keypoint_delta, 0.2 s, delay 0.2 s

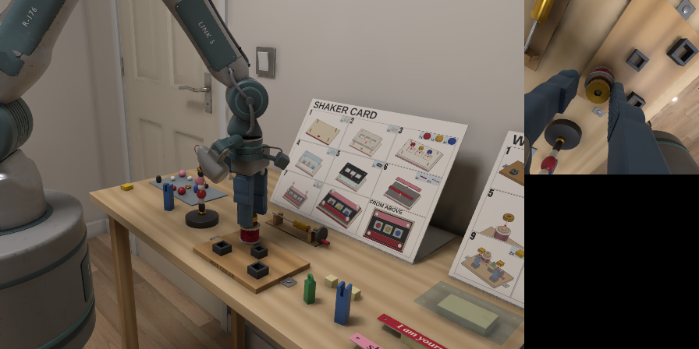R -25 374 818, 1 100 0, -47 0 -88, 43. Base. Camera 1245, 1 32 95, 100 -2 0

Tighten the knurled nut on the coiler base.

R507504502472500467527499532 B500500500
